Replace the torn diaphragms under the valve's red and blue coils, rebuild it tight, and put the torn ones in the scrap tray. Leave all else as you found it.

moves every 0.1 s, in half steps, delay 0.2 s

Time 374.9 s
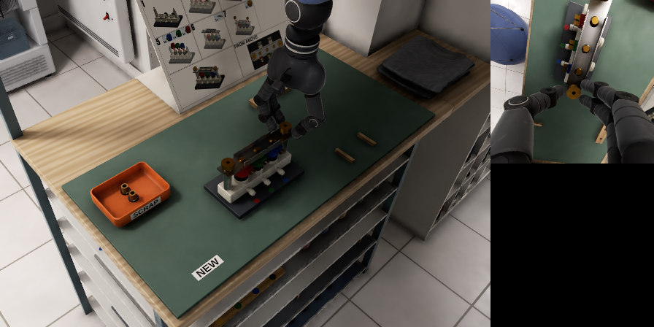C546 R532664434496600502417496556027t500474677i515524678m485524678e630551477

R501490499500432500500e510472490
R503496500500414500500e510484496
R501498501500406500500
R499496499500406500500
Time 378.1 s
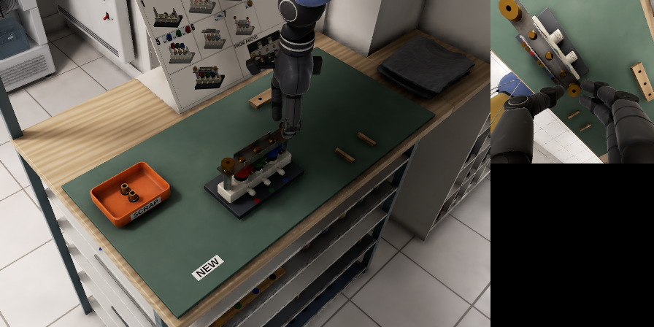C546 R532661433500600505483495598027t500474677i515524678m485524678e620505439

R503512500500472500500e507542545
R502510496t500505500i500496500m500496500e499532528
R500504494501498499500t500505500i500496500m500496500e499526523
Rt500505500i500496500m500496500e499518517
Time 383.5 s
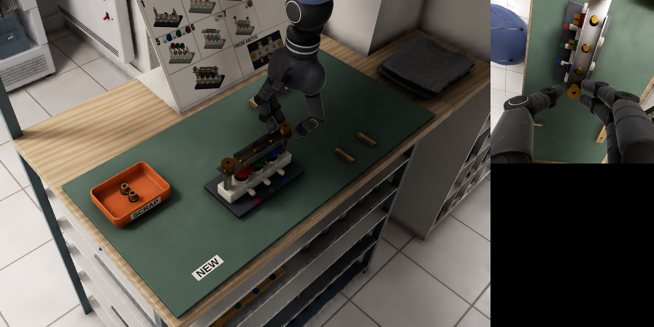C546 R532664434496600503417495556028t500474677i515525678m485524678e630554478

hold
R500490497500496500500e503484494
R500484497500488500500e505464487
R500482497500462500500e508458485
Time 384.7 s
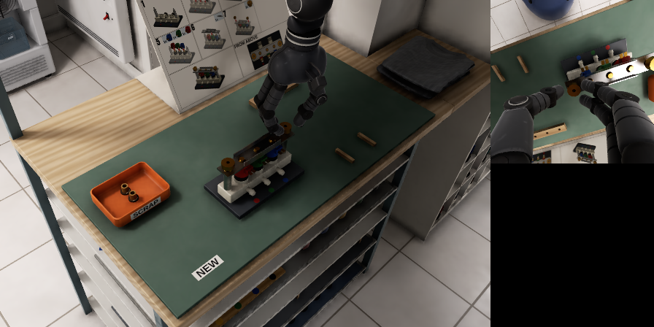C546 R532662435496600498411495455028t500474677i515525678m485524678e633543474

R499498499500412500500
R497498497500408500500
R497496497500402500500e486480483
R497496497500402500500
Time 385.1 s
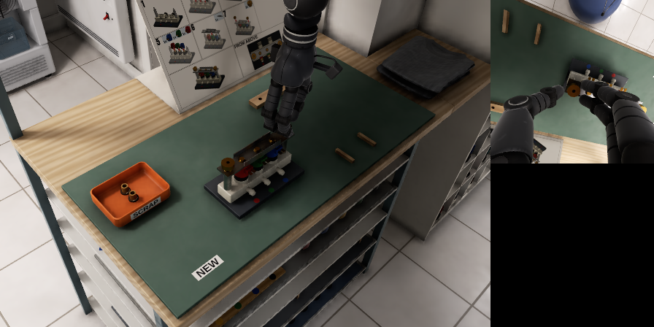C546 R532662435498600496457495410028t500474677i515525678m485524678e632541473

R497496497500402500500e482472478
R497498497500402500500
R497496497501402501500
R499498496501402501500e484472474
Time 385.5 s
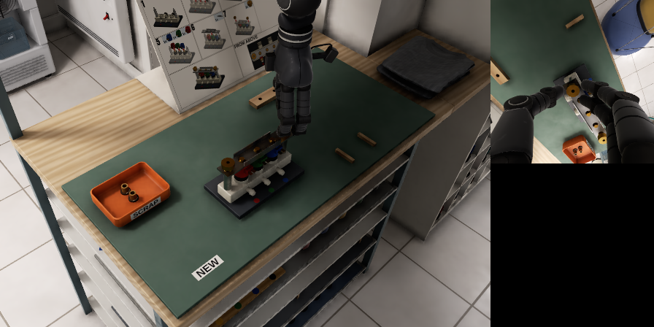C546 R532662435502600495527495404028t500474677i515525678m485524678e629535469

R500498494500400500500
R499494493500398500500
R497496494500398500500e483470470
R499498496500398500500
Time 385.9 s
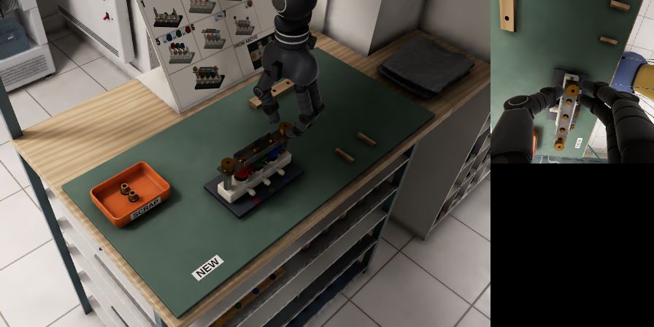C546 R531662435504600497579495439028t500474677i515525678m485524678e626529463

R500498494500398500500e485468467
R502496493501398501500
R502494493500396500500
R503496486500394500500e492470471
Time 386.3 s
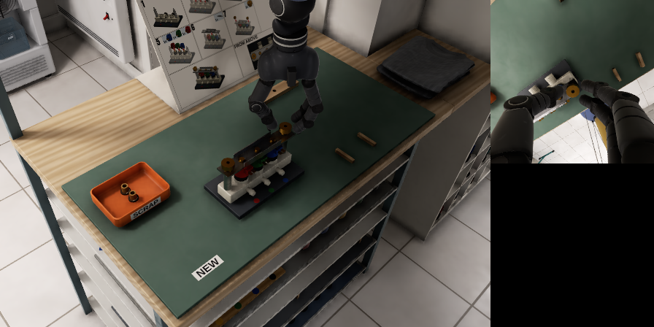C546 R531662435505600501598495518029t500473677i515525678m485524678e622522456

R503496483499392501500e495470472
R508498485499392499500e495474474
R510502488499394499500e495480477
R512506492499394499500t500496501e496480479
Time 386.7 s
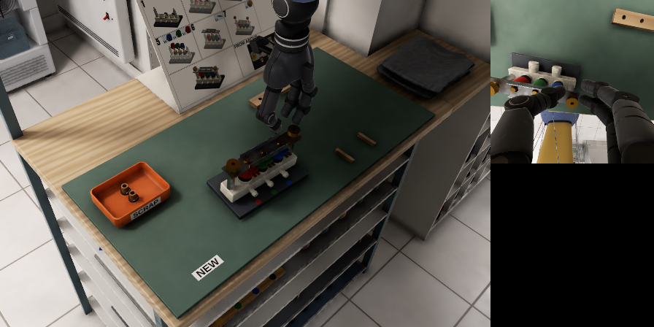C546 R530661435502600504559496581025t500477676i515525678m485524678e621514449

R513508493500396497500t500495502e496482479
R507504493500402500500t500492503e504506507
R503498497500410500500t500499500m500499500e520538550
R501502501500436500500i500496501m500495500e519554564
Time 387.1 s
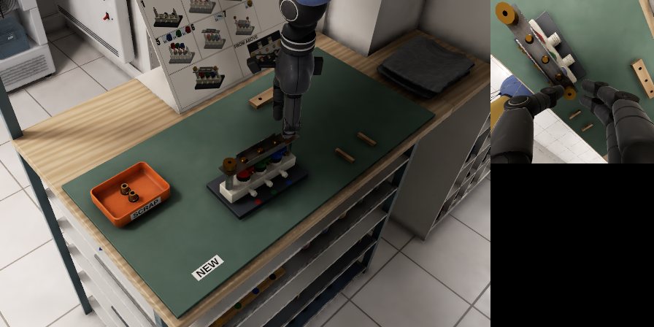C546 R532662434499600505488495599028t500474677i515525678m485524678e621508444

R500512500500466500500t500502499e507548548
R500512497500488500500t500501500i500495500m500495500e499534528
R500508497501496499500t500501500i500494500m500495500e498530524
Rt500501500i500494500m500495500e499522517
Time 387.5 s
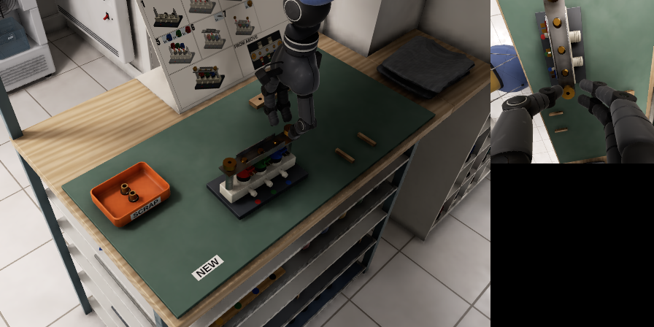C546 R532663434497600503450496587027t500472677i515522679m485520678e625516453

R501500499i500495500m500495500
R501500499i500494500m500495500
Ri500494500m500495500
Ri500494500m500495500
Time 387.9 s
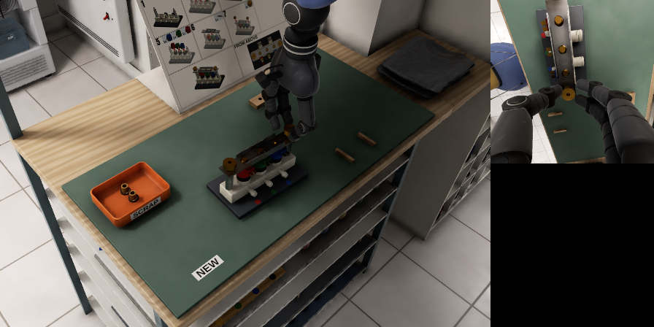C546 R532664434498600504449496586022t500471677i515516678m485516678e625520456

Ri500494500m500495500
Rt500505499i500497499m500497499
R502498496t500503499i500500499m500499499
R504498496t500500499i500503500m500501500
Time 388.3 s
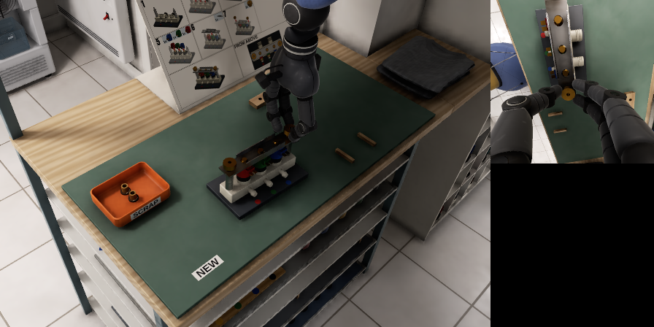C546 R532664434498600504449496586016t500471677i515508679m485511679e625519456

R507498493t500498500i500505501m500502500
R513496491t500496501i500506501m500503500
R512496489t500495500i500506500m500504499
Rt500494500i500512500m500511499
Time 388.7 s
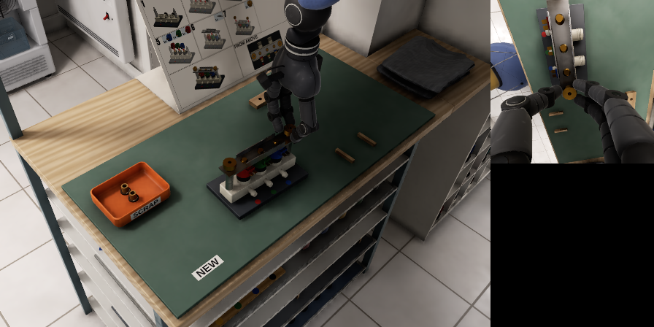C546 R533664433498600504450496586020t500470677i515511678m485514679e626519456

Rt500498499i500515498m500513498
Rt500503500i500514499
R500496497t500506500i500506500m500504500
Rt500506500i500499500m500499500
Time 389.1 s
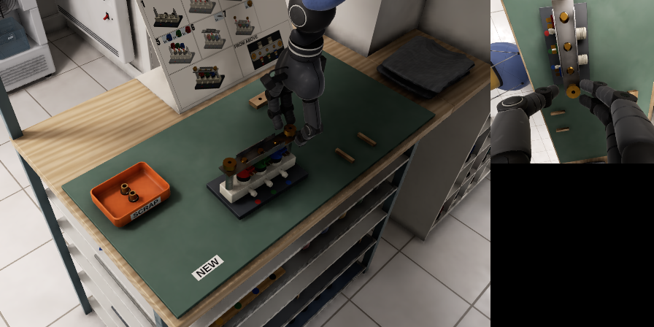C546 R534664432498600504450496586038t500465677i515525678m485526678e627519456

hold
Rt500505500i500496500m500496500
Rt500505500i500496500m500496500
Rt500505500i500496500m500496500
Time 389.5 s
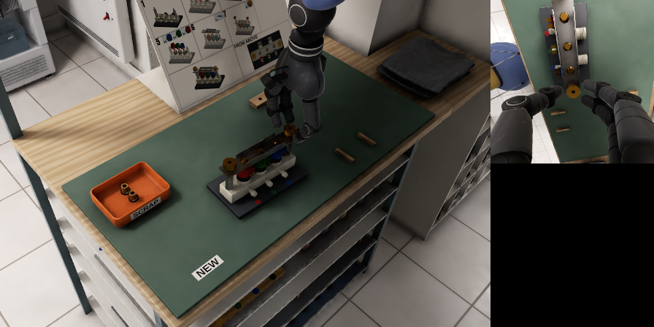C546 R534663432498600504450496586033t500472677i515528678m485527678e627519456

Rt500505500i500495500m500496500
R500498497t500505500i500496500m500496500
Rt500505500i500496500m500496500
Rt500500499i500495500m500496500
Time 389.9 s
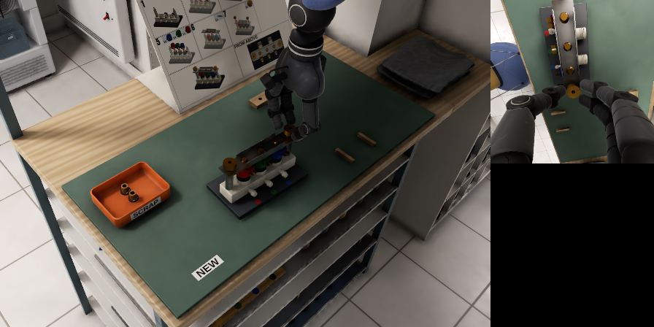C546 R534663432498600504450496586023t500477677i515523678m485523678e627519456

Rt500499499m500496500
R499498499i500500501m500496500
Ri500501500m500499500
Rt500508498i500494498m500496499
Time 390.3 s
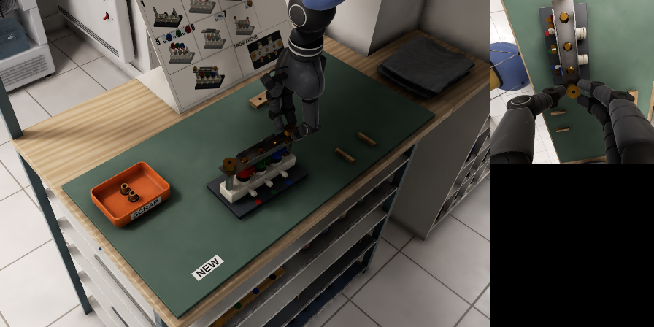C546 R534664432498600504450496586018t500478676i515519678m485518678e627519456

Rt500514495i500490496m500492497
Rt500509497i500493498m500495498
Rt500510496i500493497m500494497
Rt500511496i500491497m500492497
Rt500512496
Rt500513495i500490497m500491497
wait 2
R499498496500528500500
R499498496500558500500e498536527
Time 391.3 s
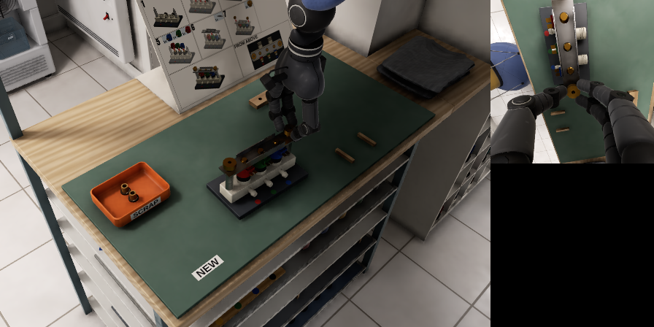C546 R534664432498600504450496586014t500480676i515517678m485516677e626519456

R497498497500580500500t500513495i500490496e499552540
R497498497500592500500t500516494i500488495m500489496
R497496497501600499500t500518492i500487494m500488495
R497498497501604499500i500487495
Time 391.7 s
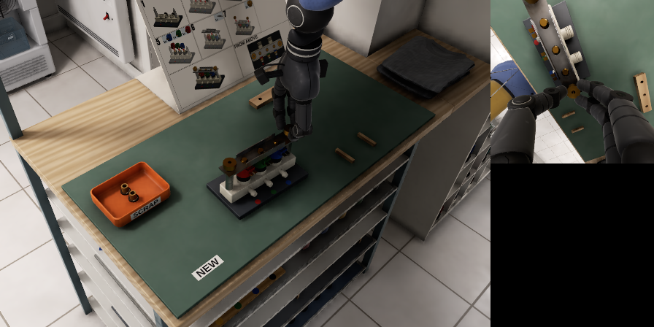C546 R534664432499600504483496598014t500480676i515517678m485516677e626525460

R496496498503604500500e494530517
R497496500501602501500t500517493
R497496500500602500500e497530517
R499496499500604500500
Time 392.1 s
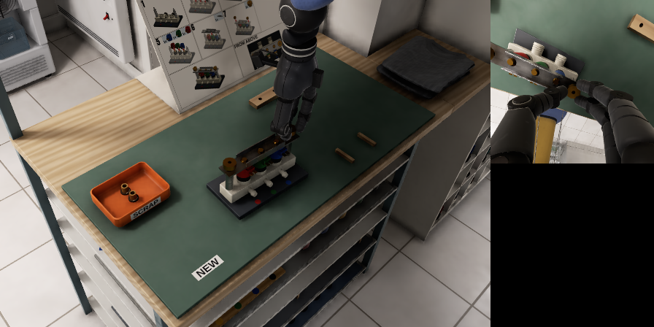C546 R534664432502600504554496584012t500481676i515516677m485515677e625531464

R500496500501600499500
R500498500500596500500e505524517
R500498500500592500500e503512509
R500496500501596499500
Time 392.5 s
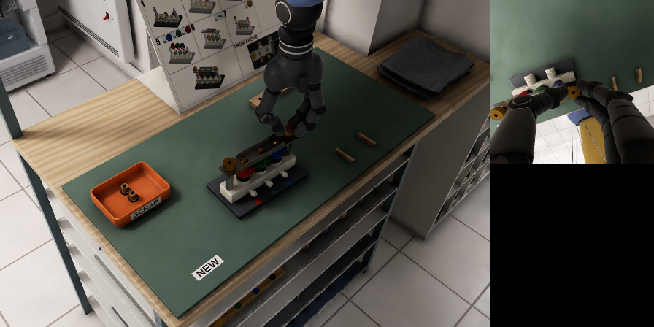C546 R533664433504600501597496526012t500481675i515516677m485516677e625537468

R500496500501600499500e508526517
R501498499500602500500
R503498500500598500500e515530522
R501496499500584500500
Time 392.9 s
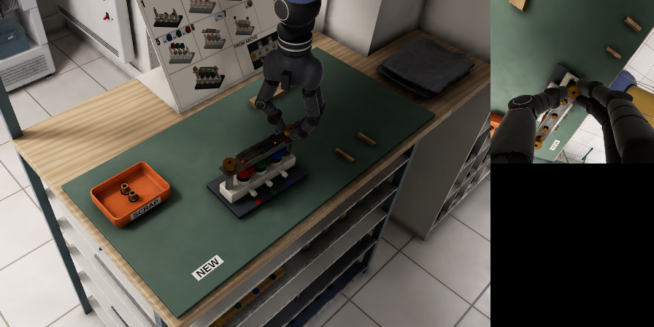C546 R533664433504600498594495466012t500482675i515516677m485516677e627541471

R500496497500564500500
R500498497500538500500m500486495
R500498497501516499500
hold
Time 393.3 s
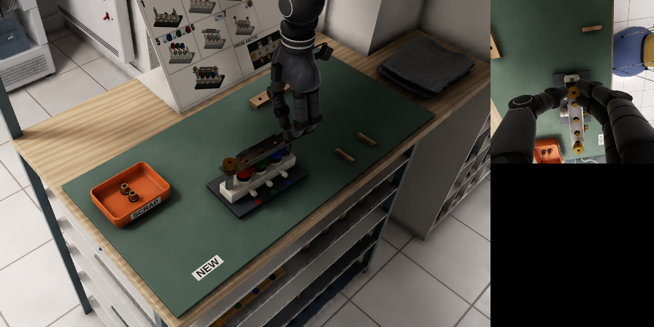C546 R533664434502600496549495413011t500482675i515515677m485517677e630546475

hold
R500496497501534501500
R500496497501562501500e512518513
R500498497500548500500
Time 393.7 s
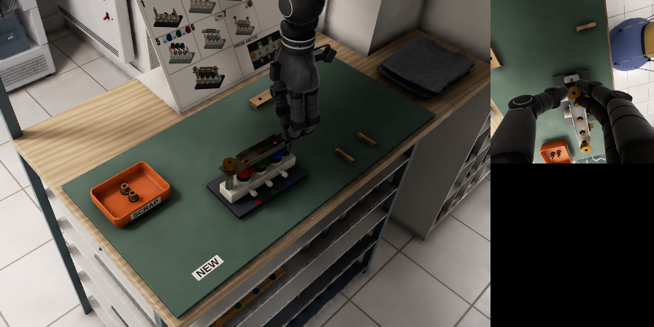C546 R534664434502600496543495410011t500482675i515515677m485517677e629546475

R500498497500520500500
Rt500515494i500490496m500484494
hold
R497498497500506500500
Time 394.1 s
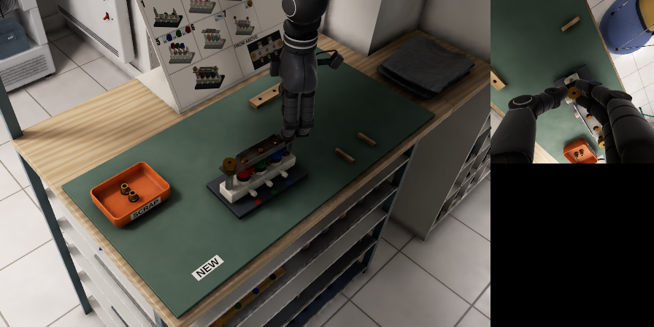C546 R534664434501600496515496401011t500482675i515514677m485518678e631549476

R499498496500534500500e503484494
R500498497500558500500e507480493
R500496497500548500500
hold
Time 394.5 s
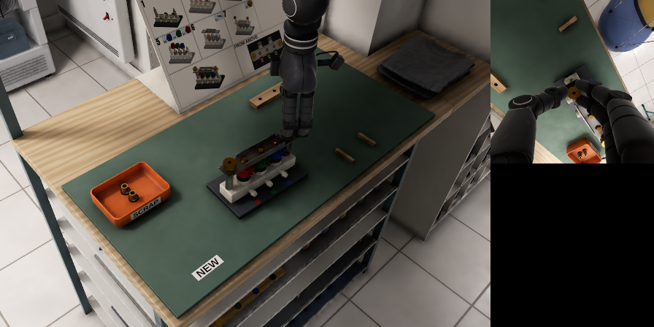C546 R534664434500600495506495400011t500482675i515514677m485517678e631547476

R497498497i500492496m500483493
hold
R497498497500504500500
R497498497500518500500
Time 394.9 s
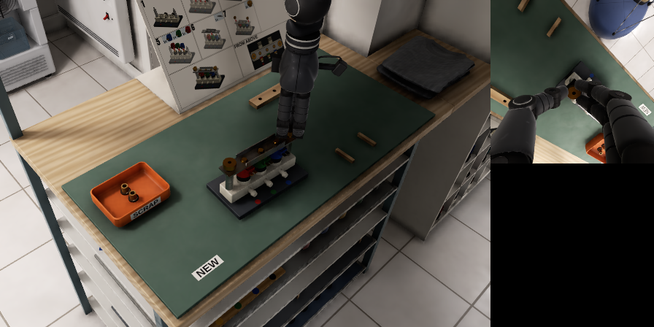C546 R534664434500600495485495401012t500481676i515513677m485518678e632546475

R497498497500532500500
R497498497501526501500i500493497
R496496498
Ri500496498m500481492
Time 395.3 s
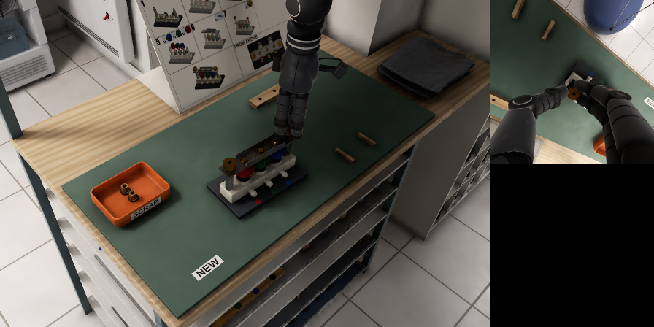C546 R534664433499600495472495404011t500481676i515512676m485519678e632547476

Rt500517493i500495499m500480492
Rt500513495i500496499m500484494
Rt500504499i500499500m500495499
Rt500499500i500501499m500501500
R496494498t500498500i500502500m500502500
Rt500497500i500504500m500503500
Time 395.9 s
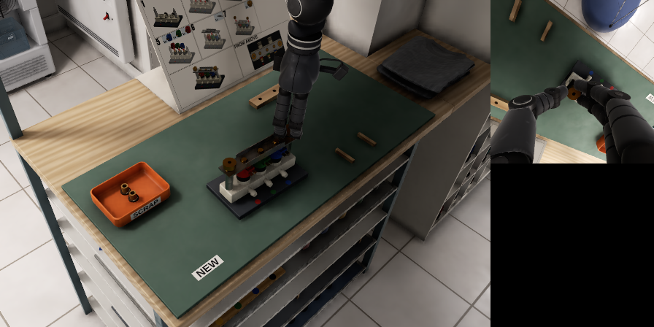C546 R535664433499600496470496405012t500481676i515512677m485520678e633547476

Rt500496500i500505500m500503500
Rt500496500i500510501m500503500
Ri500512501
Ri500512502m500501500
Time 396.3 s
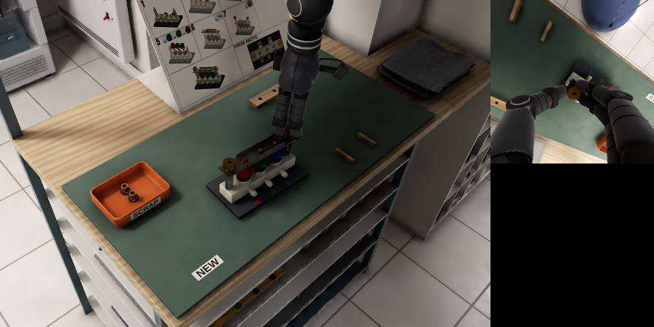C546 R534664434499600496470496405020t500477676i515515676m485524678e633547476

R500482497t500499500i500506501
R500462497t500495501i500504501m500503500e507480493
R500428494500496500500t500487500i500509500m500512499e512462486
R500402489500492500500t500484500i500513500m500515499e513450479
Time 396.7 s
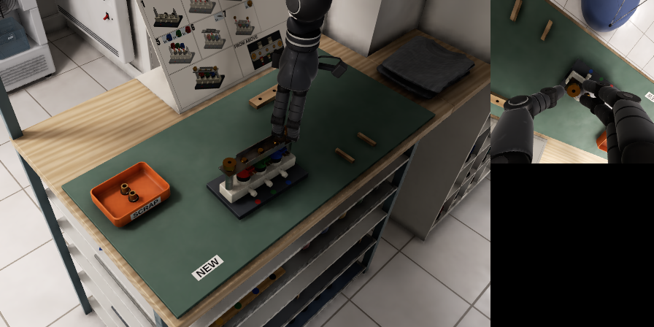C546 R534661434498600496470496405029t500475676i515527678m485525678e633547476

R495390477501478499500t500488500m500512500e507438469
R491394462501460499500e494434459
R486418442503436497500e479438454
R484450427504420499500e466446452
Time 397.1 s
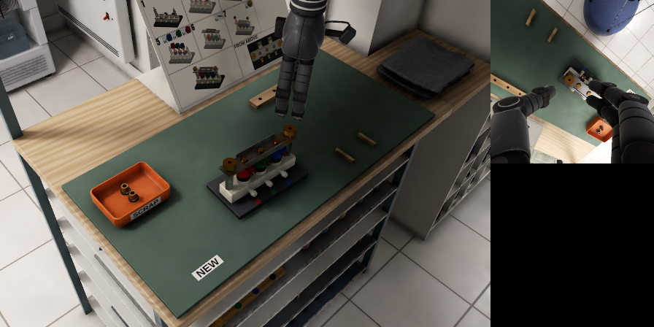C546 R533642431499600496481496402057t500459676i515539678m485539678e636536472

R481478419503410500500e462434437
R484496422504412502500e465440439
R488508437504430502500e469470461
R493516457501452501500e476496484
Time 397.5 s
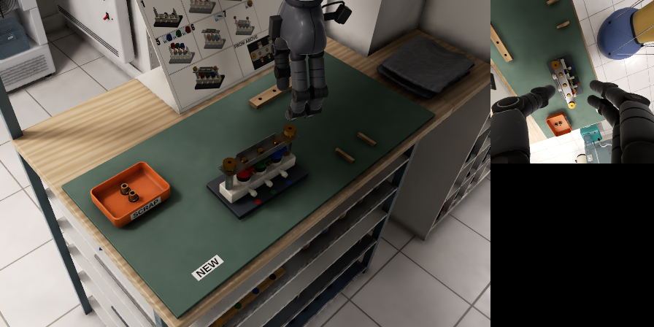C546 R530633418500600498531498405059t500458677i515540678m485540678e630522460

R496514479499476501500
hold
hold
hold
